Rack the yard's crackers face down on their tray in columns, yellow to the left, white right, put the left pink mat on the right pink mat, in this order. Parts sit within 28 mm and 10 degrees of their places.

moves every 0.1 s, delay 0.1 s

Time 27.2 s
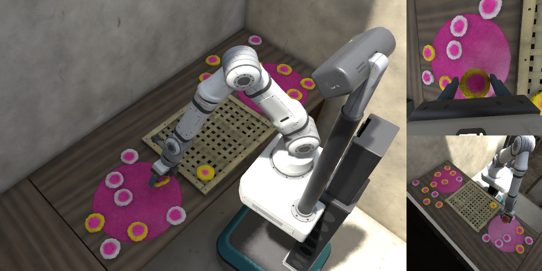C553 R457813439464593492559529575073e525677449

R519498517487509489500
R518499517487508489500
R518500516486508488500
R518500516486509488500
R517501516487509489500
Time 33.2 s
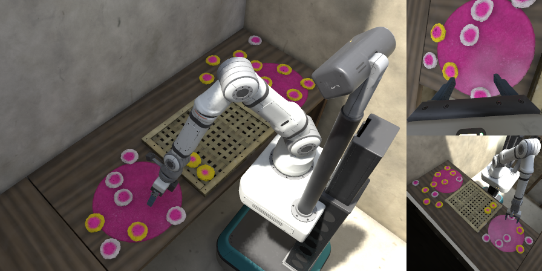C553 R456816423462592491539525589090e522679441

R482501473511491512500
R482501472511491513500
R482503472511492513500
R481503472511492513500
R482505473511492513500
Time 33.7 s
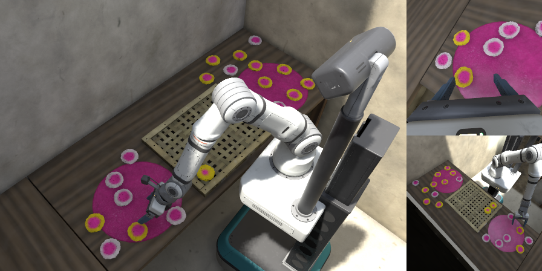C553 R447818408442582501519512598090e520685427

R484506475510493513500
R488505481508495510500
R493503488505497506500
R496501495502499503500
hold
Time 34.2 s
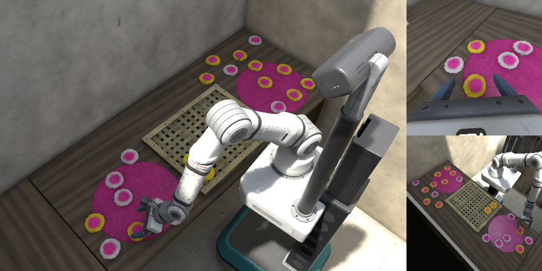C553 R440820398429570506508500600090e517694416

hold
hold
R499507500
R498516499500500501500
R497523499
R498525499500500502497
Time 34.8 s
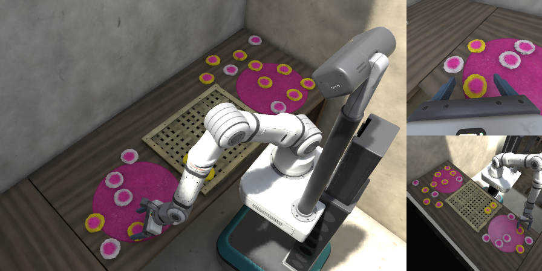C553 R440823398428569506508500600090e515697414

R498523500
R500520500
R500514500500500500497
R500508500
hold
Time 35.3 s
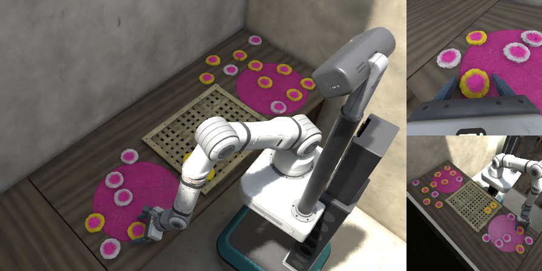C553 R439834398427568506508500600084e509706411

R500501500
R500500500500500499497
hold
R500499500500500500497
hold
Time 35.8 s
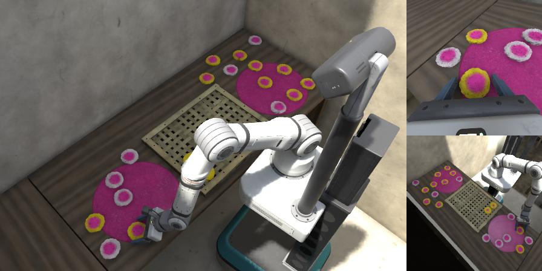C553 R439835398427568506508500600081e509707411

R500500500500500500497
hold
R500500500500500500497
hold
R501499500
R501496501499500499500
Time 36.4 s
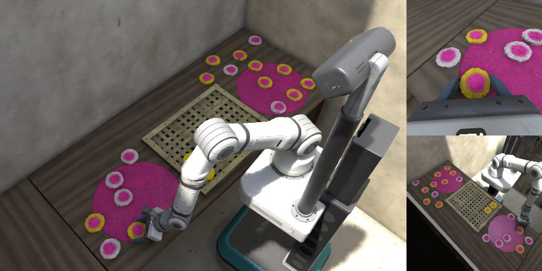C553 R439835398427568506508500600074e509707411

R501490501497501498500
R501478504493503496500
R503468509490505494500
R507467517488506491500
R510471522487507489500
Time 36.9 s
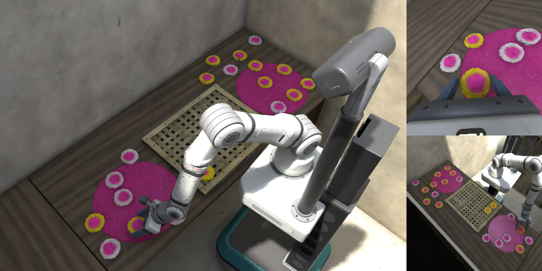C553 R440825400433574502514510598074e513698416

R511478526488508487500
R512483528488509487500
R512488529488510487500
R512491530489510487500
R513493530489510488500
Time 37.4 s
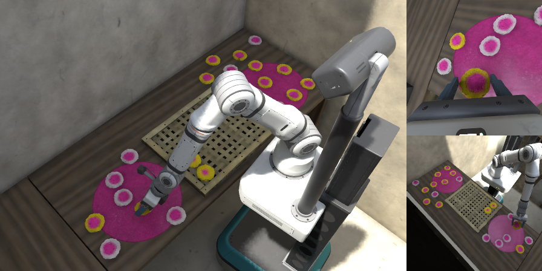C553 R446815415451587493534526590074e519684433

R513494530489510488500
R513496530489510488500
R512497530489510487500
R512498529489510487500
R512498529489510488500
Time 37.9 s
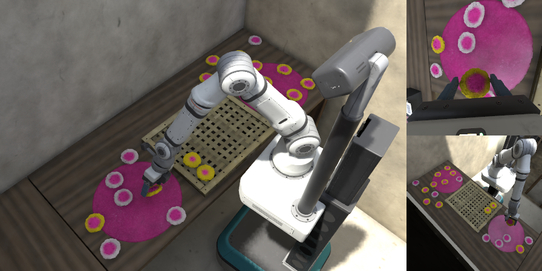C553 R452813429468593483554533577074e521679447

R512498528489510488500
R512499528489510488500
R512500528488511489500
R511500527488511489500
R511501527488510489500
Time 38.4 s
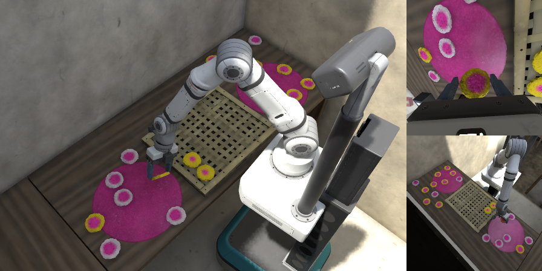C553 R458812446485593466577533555074e520680460

R511502527488510488500
R511502527488510488500
R511502526488509489500
R511503526487509489500
R511504526487509489500
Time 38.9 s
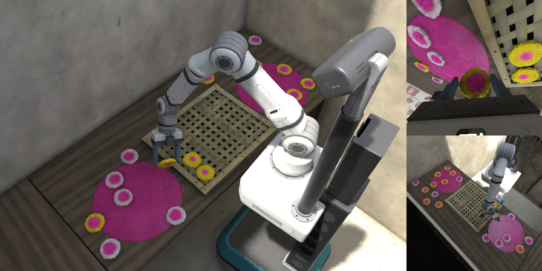C553 R464813460496585448591525533074e517684474

R511505526487509490500
R510505525486509490500
R510507524486509490500
R510509523486508490500
R509511522485507490500
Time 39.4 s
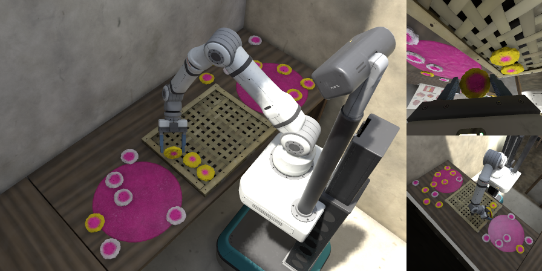C553 R469816473501569428598512513074e514694491

R508513520485505491500
R506512514489504493500
R504508507493502495500
R502504502
hold
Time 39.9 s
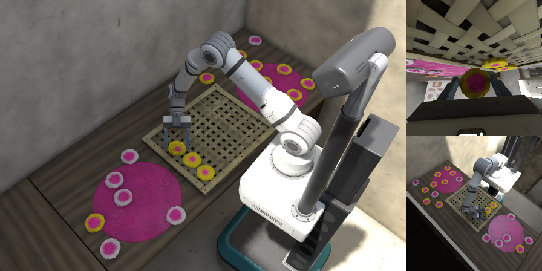C553 R472822481503553416600500504074e510708504

R500500500500500500500
R500499500
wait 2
R499506500
R498512501
R498512505
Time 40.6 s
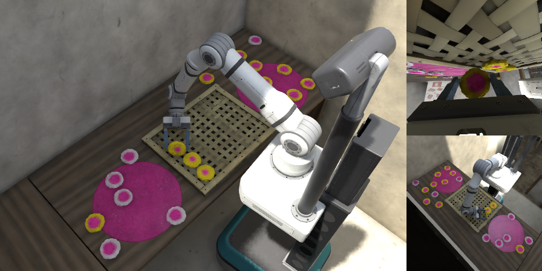C553 R472823481503553415600500504074e510710505

R499508509
R500506511
R500506511500501500500
R500508508
R500508504500500500509
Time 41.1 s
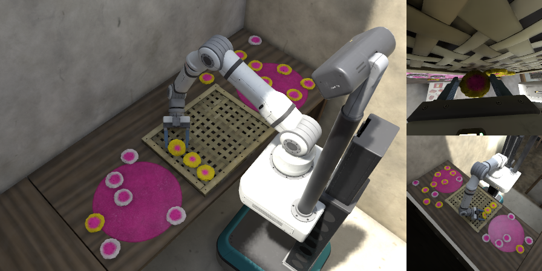C553 R471828486503553415600500503074e509715508

hold
hold
R501500500
R501499500
R500496500502499501500
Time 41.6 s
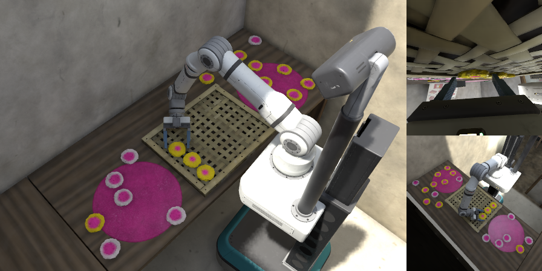C553 R472829487503553415600500503083e508717509

R499491498504497503500
R495485493508493505500
R490481489511490507500
R486482485512488508500
R484486482512487508507
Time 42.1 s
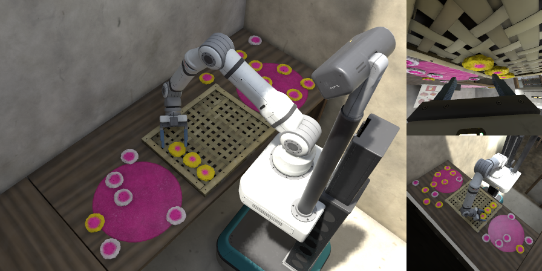C553 R469823484507564423599507515083e509709503

R482490480511487508500
R481492479511486508500
R481494479511486509500
R480495478510486509500
R479496477510486509500
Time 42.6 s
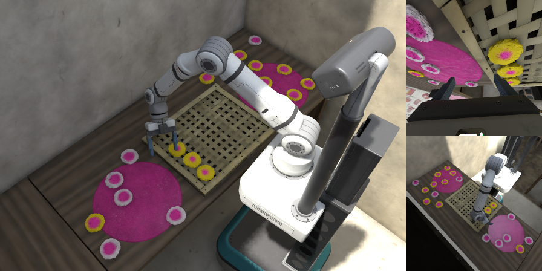C553 R459818473513579441589517542090e507700487

R478496477510486510500
R478497477509486510500
R479498477509487510500
R478498476509487510500
R477498475509486511500
